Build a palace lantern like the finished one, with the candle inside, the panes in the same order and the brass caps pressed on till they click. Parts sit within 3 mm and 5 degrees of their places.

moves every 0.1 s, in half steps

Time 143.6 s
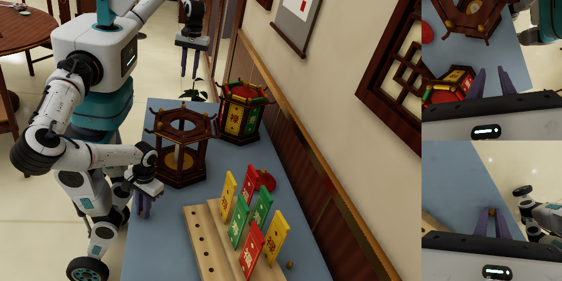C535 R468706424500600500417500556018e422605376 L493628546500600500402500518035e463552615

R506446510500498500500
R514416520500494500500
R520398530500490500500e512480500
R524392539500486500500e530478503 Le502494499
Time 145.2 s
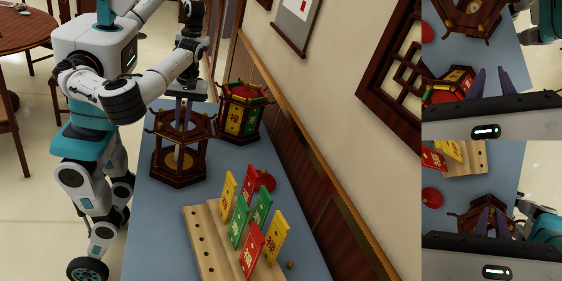C535 R493639463500600499400500495018e461582395 L493629546500600500402500518035e463551614

R520522530502490499500e524502521
R509528515
R503514505
hold
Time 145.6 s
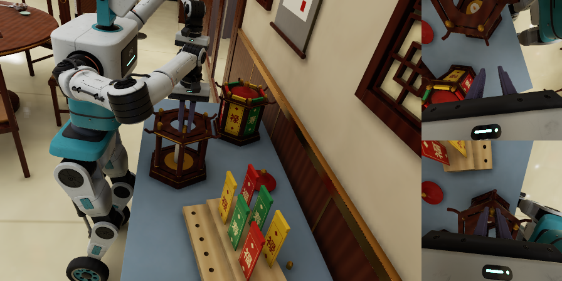C535 R495643466500600500400500492018e465582398 L493628546500600500402500518035e462551615

hold
R499510498
R499522498
R500524500
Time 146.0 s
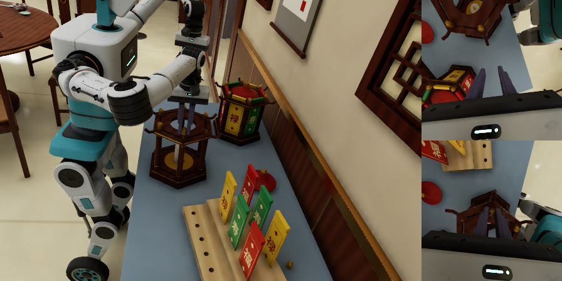C535 R495646466500600500400500492018e465583398 L493628546500600500402500518035e462551615

R500522500
R500522500
R500526500
R500526500501500497500
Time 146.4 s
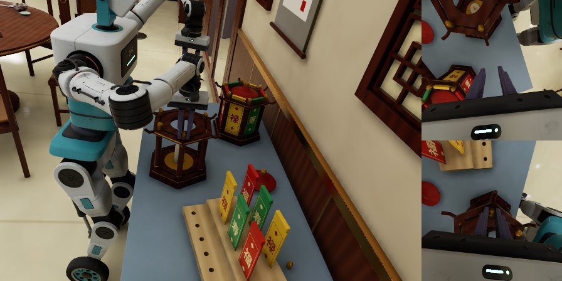C535 R495651466500600500400500492018e465586398 L493628546500600500402500518035e462551615

R499526498
R499528498
R499526498
R499514498
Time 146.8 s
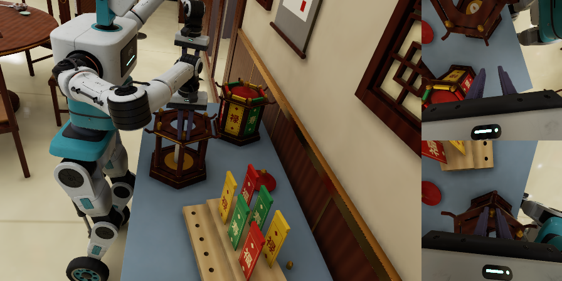C535 R495651466502600500400502492018e465586397 L492628546500600500402500518035e463551615

R499504498499500503500
R499502498
hold
hold
hold
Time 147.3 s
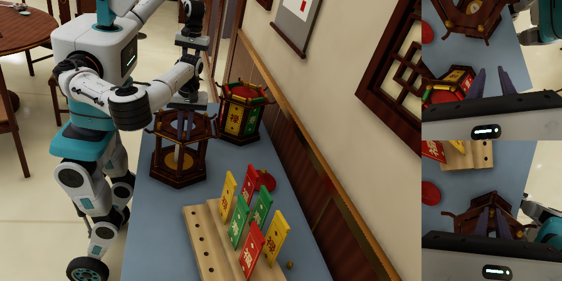C535 R495651466501600500400501492018e465586397 L493628546500600500402500518035e462551615

R499502498499500503517
hold
hold
hold
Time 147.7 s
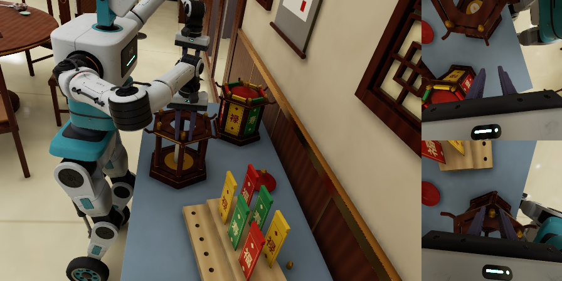C535 R495652466500600500400500492035e465586397 L493628546500600500402500518035e462551615

R500494500500500500500
R501462502
R504430500501500497500
R515426486
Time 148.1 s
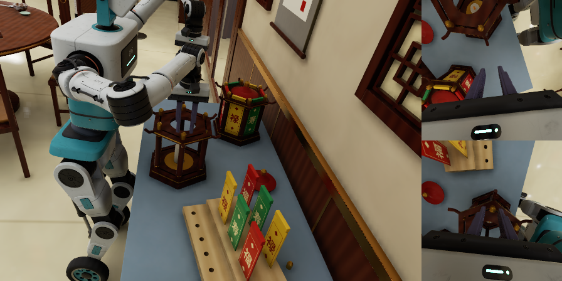C535 R496642466501600500400502492035e464583398 L493628546500600500402500518035e462551615

R527442467500498500500
R548474443501494502500e483494487
R567504425500490500500
R577518414500488500500
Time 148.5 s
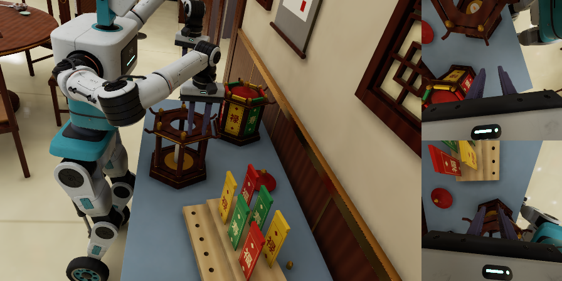C535 R507637453501600501401501487035e461582395 L493628546500600500402500518035e463551615

R581522410498486501500
R583522406497486499500
R582522407497486499500
R579520411497488499500
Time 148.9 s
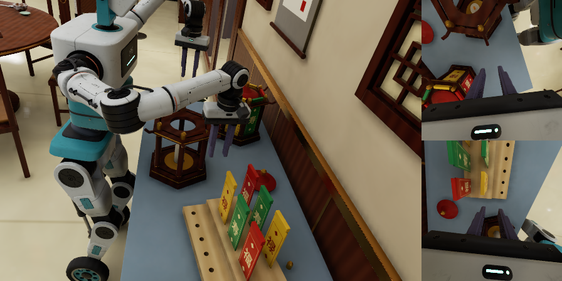C535 R525642433499600501403499477035e462587394 L493628546500600500402500518035e463551615

R575522418499490498500
R556528441499492498500
R534530463
R516520484
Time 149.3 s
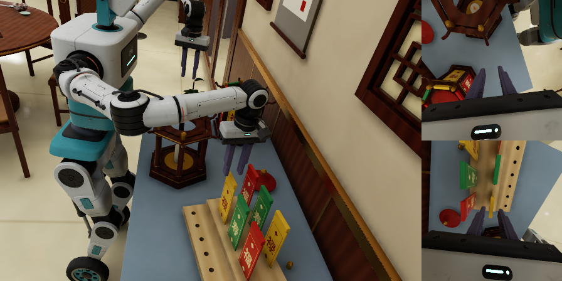C535 R536647421499600501404499472035e465589397 L493628546500600500402500518035e463551615

hold
hold
hold
R500518500499498498497
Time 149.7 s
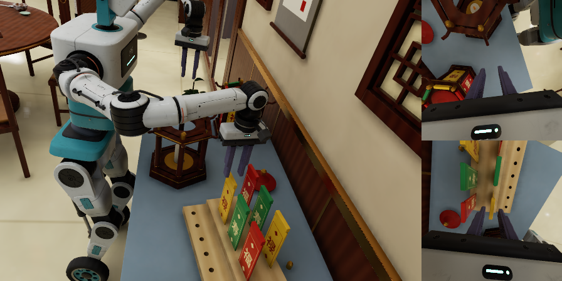C535 R536648421500600500404500472035e465590397 L493628546500600500402500518035e463551615

R500534500
R498534501
R498524501
R500514500
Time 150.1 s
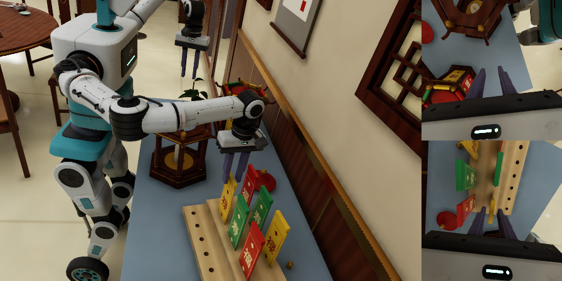C535 R536654421500600500404500472032e465592396 L493628546500600500402500518035e463551615

hold
hold
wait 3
R500500500497500499469
hold
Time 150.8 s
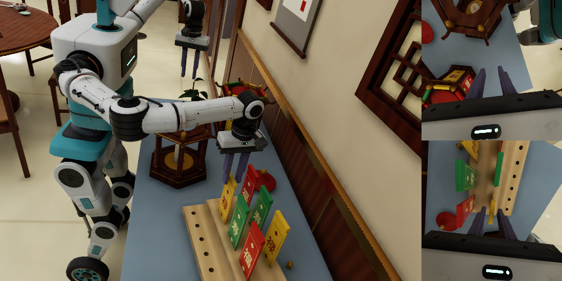C535 R536655421501600499404500472032e465593396 L493628546500600500402500518035e463551615

R500500500500500500500
hold
hold
hold
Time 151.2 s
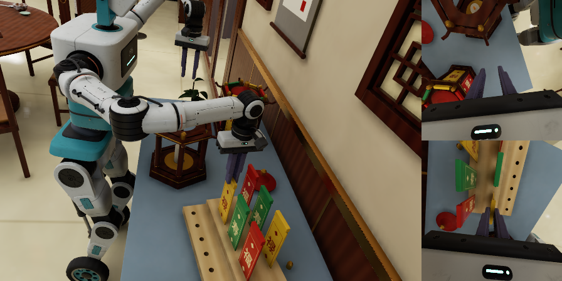C535 R536655421500600499404500472011e465592396 L493628546500600500402500518035e463551615

R500484500
R500458500502500499500e502478503
R501434502e501468506
R501418502e503464510
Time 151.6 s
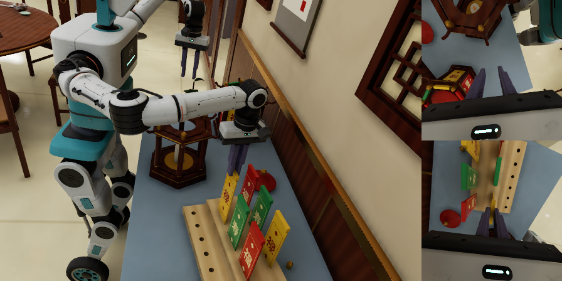C535 R536647421500600500404500472011e465589397 L493628546500600500402500518035e463551615

R498412504
R492414507500498500500
R479418520501494502500
R460420538500488500500
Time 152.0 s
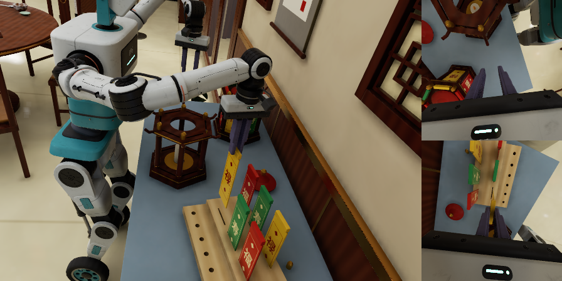C535 R533626424501600500405501469011e465581399 L493628546500600500402500518035e463551615

R448422550500480500500e479450501
R444422554500476500500e474434506
R445422556501474502500e470428513
R444422554499474503500e469428518
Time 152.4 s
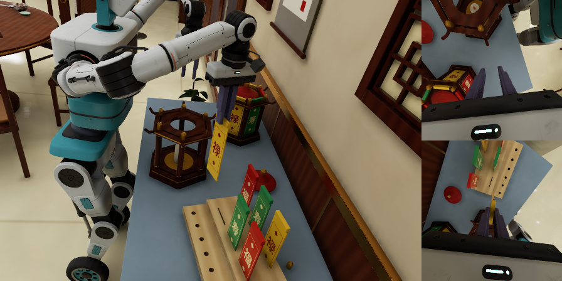C535 R520608436501600500412501452011e460568400 L493628546500600500402500518035e463551615

R446424553501472502500e468428524
R447426552500470500500e467432527
R447434552500470500500e469440526
R444450554500468500500e472454519
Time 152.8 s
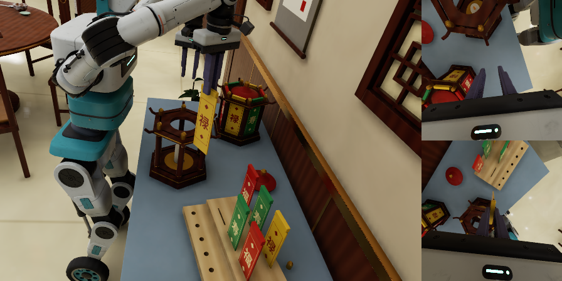C535 R510595446501600500424501436011e452554405 L493628546500600500402500518035e463551614

R439468558500468500500e479470512
R438482560501468502500e486482508
R434492565501466502500e491488508
R432498569501466502500e492488510
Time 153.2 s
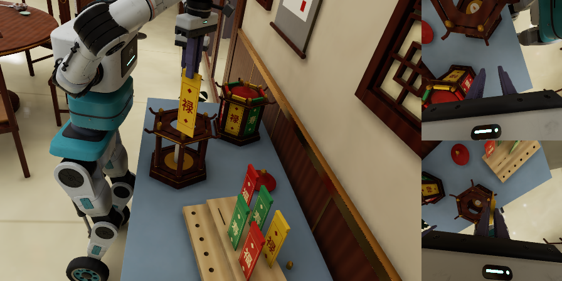C535 R494590461501600500445500417011e448549407 L493629546500600500402500518035e463551615

R436510564500472500500
R446526553500482500500
R463538536501490502500
R482540517
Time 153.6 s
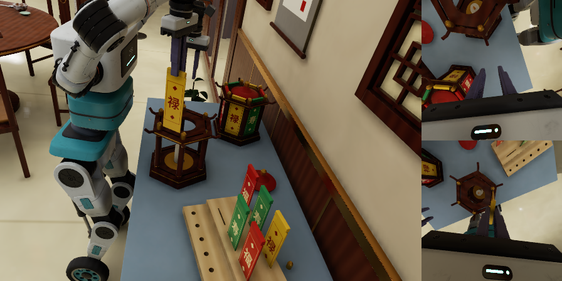C535 R484596471500600500456500410011e448547408 L493628546500600500402500518035e463551615

R496530505501498502500
R500514500
hold
hold
R500500500501500497500
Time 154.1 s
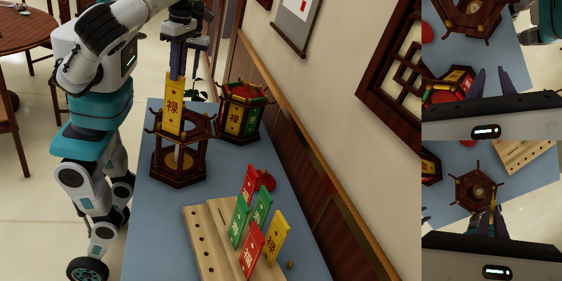C535 R483599472500600500456500410011e449549407 L493628546500600500402500518035e463551615

R500498500501500495500
R500498500500500496500
hold
hold
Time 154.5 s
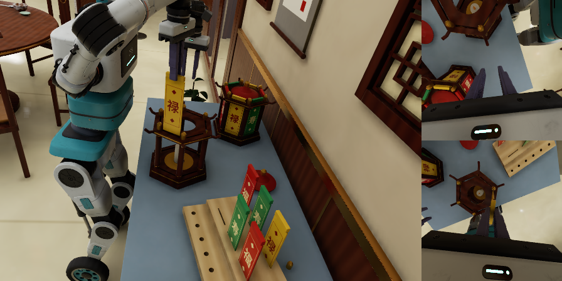C535 R483599472503600500457501410011e448549407 L493628546500600500402500518035e463551615

hold
hold
R499502498
R497504499
R498506501
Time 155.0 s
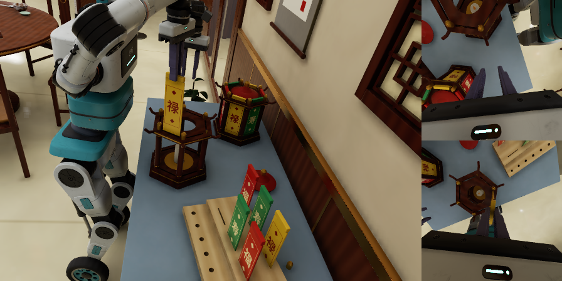C535 R483599471503600500456501410011e448549407 L493628546500600500402500518035e463551615

R498510501e495498499
R500512500
R500508500
R500506500
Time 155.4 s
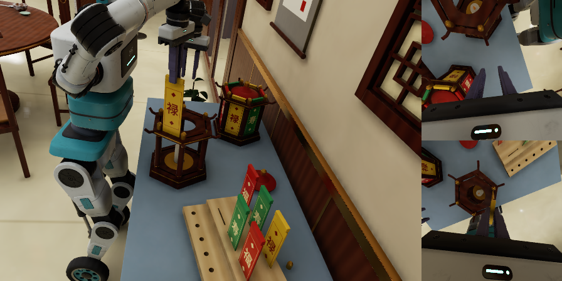C535 R483601472503600500457501410011e447549406 L493628546500600500402500518035e462551615

R500502500
hold
hold
R500530500
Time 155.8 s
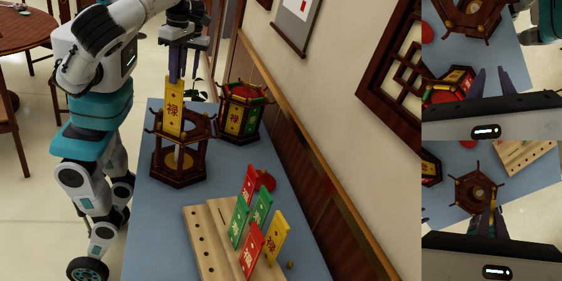C535 R483602472503600500456501410011e447549406 L493628546500600500402500518035e462551615

R500564500
R502584499e512522486
R502592499e513522487
R500596500e519526489
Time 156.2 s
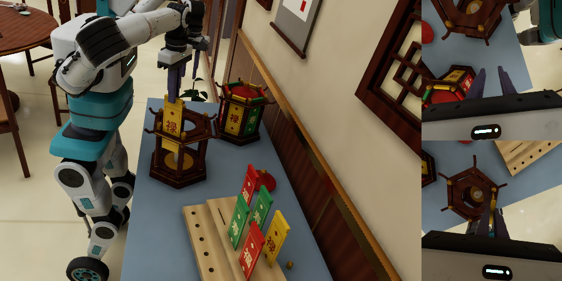C535 R483621472503600500456501410011e450554403 L493628546500600500402500518035e463551615

R500596500e523528491
R500592500e522528494
R500582500e521526497
R500562500e516518500
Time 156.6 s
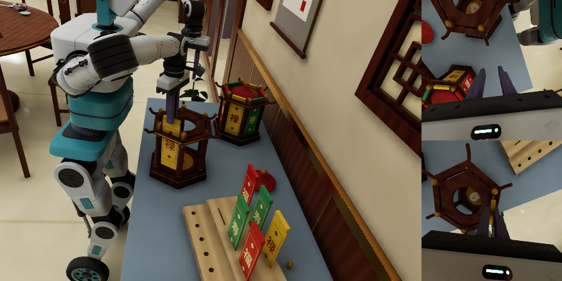C535 R483641471502600500456501410011e455560402 L493628546500600500402500518035e463551615

R500542500
R500520500
hold
hold
hold
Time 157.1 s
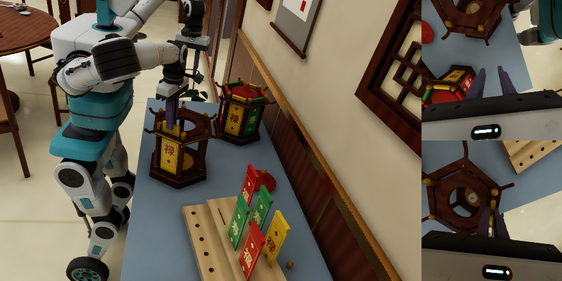C535 R483645471503600500457501410011e457561402 L493628546500600500402500518035e463551615

R500500500
R500504500
R498508501
R498510501
R500510500
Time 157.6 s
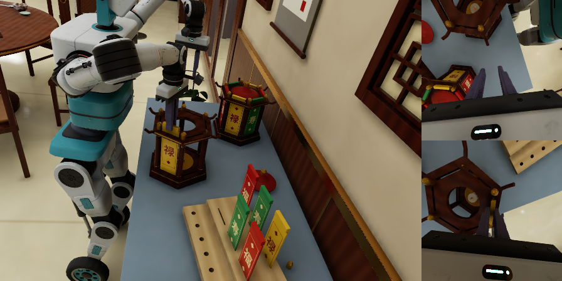C535 R483646472503600500457501410011e457562402 L493628546500600500402500518035e463551615

R500510500
R500510500
R500510500
R500510500
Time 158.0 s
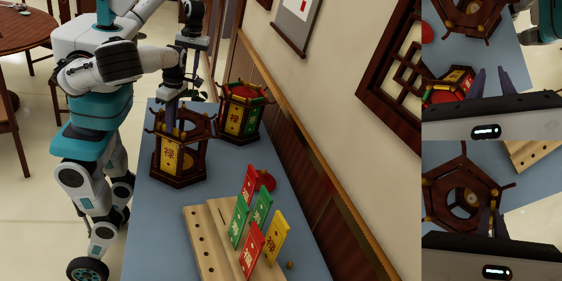C535 R483649472503600500457501410011e458563402 L493628546500600500402500518035e463551615

R500512500
R500512500
R500510500
hold
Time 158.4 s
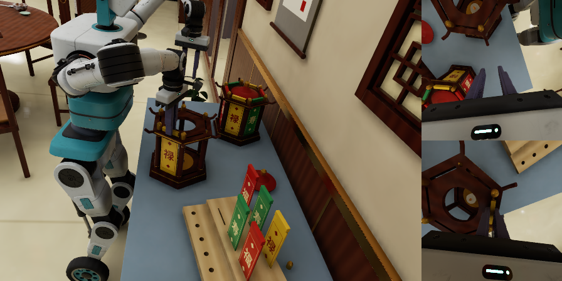C535 R483651472502600500457501410011e459564403 L493628546500600500402500518035e463551615

R500502500
hold
hold
R500500500
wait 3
R500500500500500500521
hold
hold
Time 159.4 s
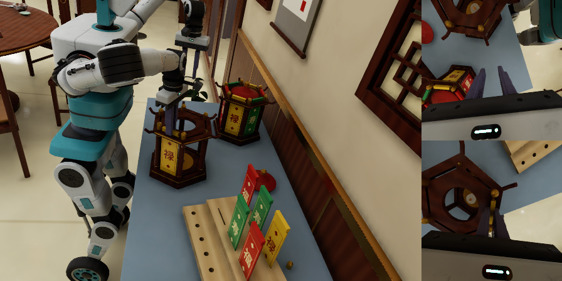C535 R483651472502600500457501410015e459564403 L493628546500600500402500518035e463551615

hold
hold
hold
R500488500
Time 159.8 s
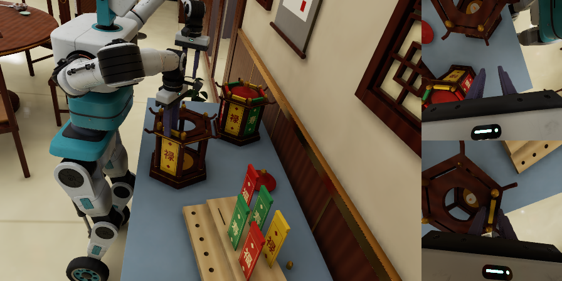C535 R483651472502600500457501410032e459564403 L493628546500600500402500518035e463551615

R502458499
R510436494500502500500
R528442485500506500500
R551464472500512500500e491496496
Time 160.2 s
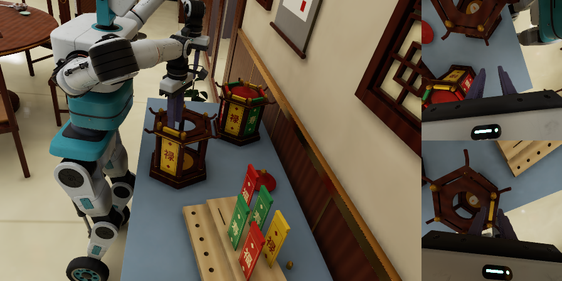C535 R488639469503600500454501411032e456562401 L493628546500600500402500518035e463551615

R575488458500520500500e501506497
R591504450500528500500e511514498
R595510445499534503500e518516503
R595510445498536501500e522514510
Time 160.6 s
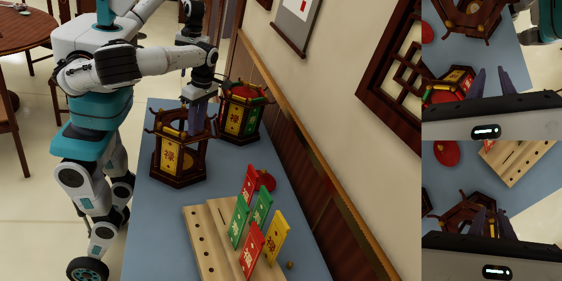C535 R507639459501600500435501424032e458564401 L493628546500600500402500518035e463551615

R596510447499538498500e525512515
R596510447499538498500e530512519
R595510448500538500500e533514524
R595510448500538500500
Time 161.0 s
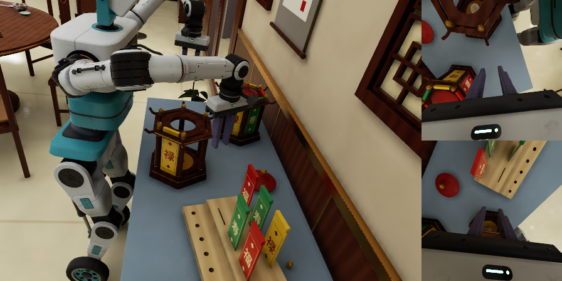C535 R525641449500600500418500442032e464567405 L493628546500600500402500518035e463551615

R596510447499538498500
R596510447499534498500
R592510452499528498500
R582514458499522498500
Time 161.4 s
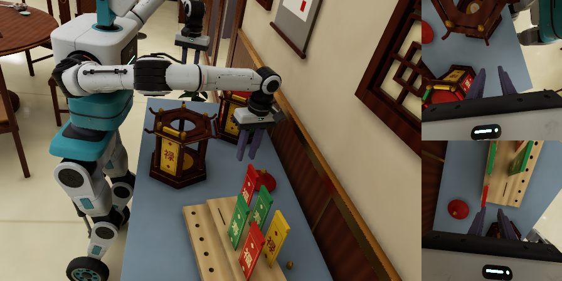C535 R548643436499600500406499467032e474573415 L493628546500600500402500518035e462551615

R557524471499514498500
R534528482499508498500
R516516492
hold
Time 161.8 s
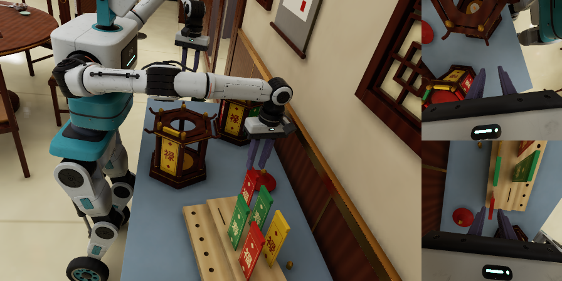C535 R554648433500600500404500472032e480579421 L493628546500600500402500518035e462551615

R501500502
hold
R500506500
R502520499500498500500
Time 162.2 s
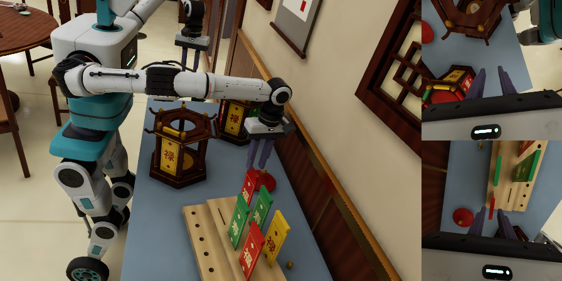C535 R554648433500600500404500472032e480579421 L493628546500600500402500518035e463551615

R503532501
R501532502
R498524501
R500510500
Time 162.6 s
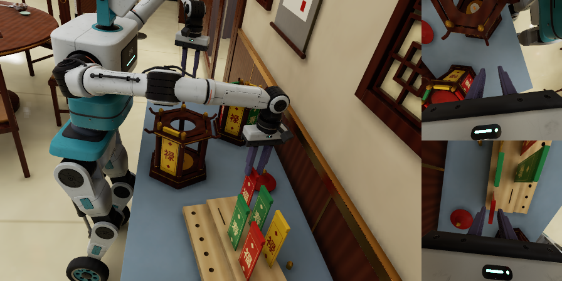C535 R554654433500600500404500471032e481582421 L493628546500600500402500518035e463551615

hold
hold
R500500500500498500468
hold
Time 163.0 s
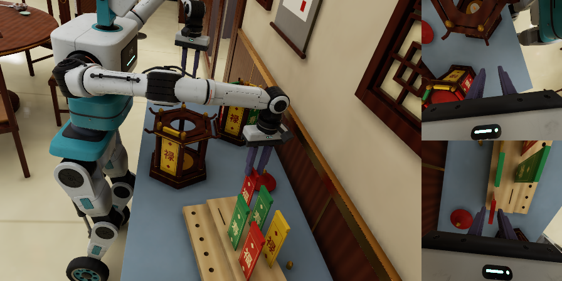C535 R555654433500600500405500470032e481582421 L493628546500600500402500518035e463551615

hold
hold
hold
hold
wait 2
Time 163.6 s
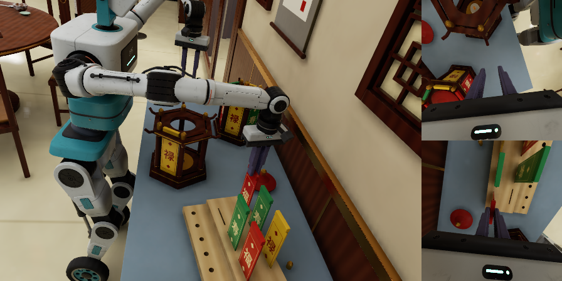C535 R555654433500600500405500470012e481582421 L493628546500600500402500518035e463551615

hold
R500480500
R501450502
R503424501
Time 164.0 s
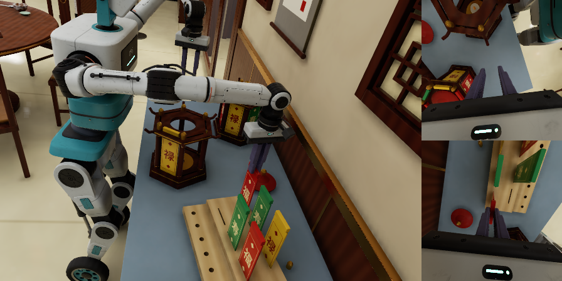C535 R555650433499600500405499470011e481580421 L493628546500600500402500518035e463551615

R500412500499502498500
R495412503e494458517
R488414507e490458515
R468420524e475452494
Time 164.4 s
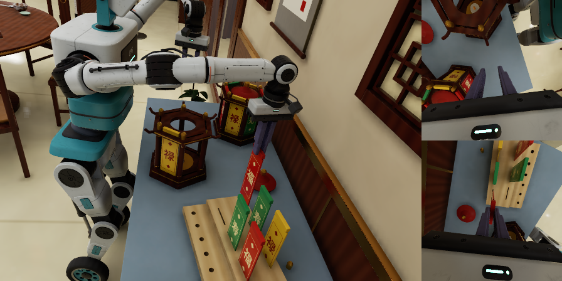C535 R553630434500600500404500471011e479572425 L493628546500600500402500518035e463551615

R443428541500502500500e458444469
R425430550500506500500e448442464
R421430554503506501500e450448471
R419430555501506502500e455452483
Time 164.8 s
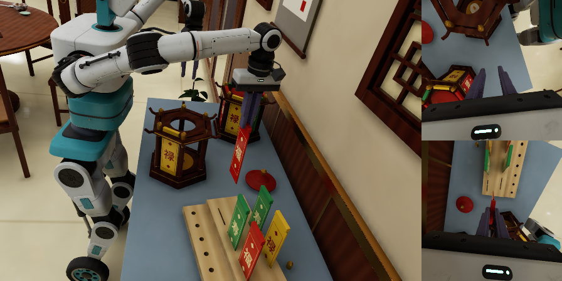C535 R539615444501600499403501474011e469560418 L493628546500600500402500518035e463551615

R421428554501506502500e457454491
R421428554501508502500e460458496
R421432554501508502500e463460501
R418440558501508502500e463462504
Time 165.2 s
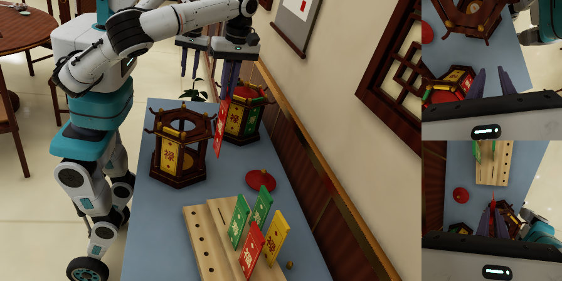C535 R524601454501600499402501479011e459550417 L493628546500600500402500518035e463551615

R413450561501508502500e461464505
R411460562501508502500e463468504
R413470561501508502500e465472504
R411482562501508502500e466474506
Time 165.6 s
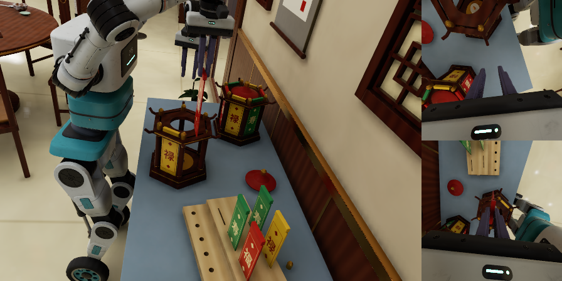C535 R502590468501600499401501485011e451543417 L493628546500600500402500518035e463551615

R406494565501508502500e466476509
R403500567501508502500e465474512
R406500568501506502500e468474517
R418512558501506502500e474478515
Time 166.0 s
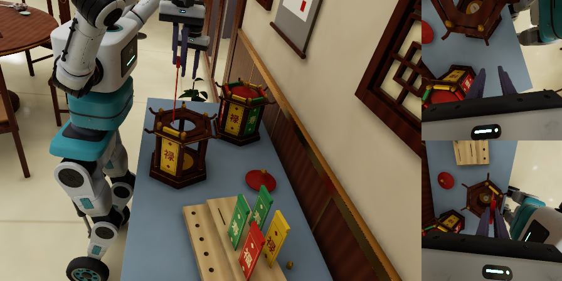C535 R482590482501600499400501491011e443537420 L493628546500600500402500518035e463551615

R434528546e489492509
R459538529e510508497
R483540515e518514491
R496528505e514508492
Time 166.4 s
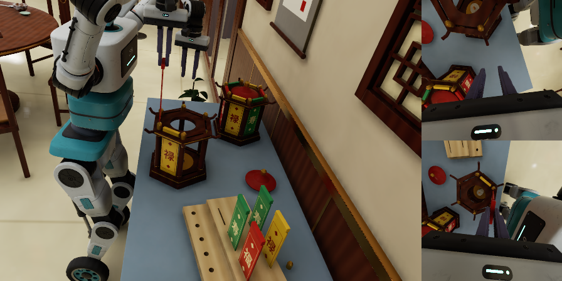C535 R472597489500600499400500493011e443537421 L493628546500600500402500518035e462551615

hold
hold
R501500502
hold
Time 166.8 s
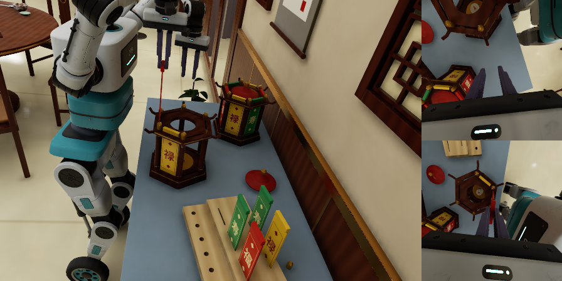C535 R471598489500600500400500493011e444537420 L493628546500600500402500518035e463551615

R503502501
R504504502
R504506502
R503506501
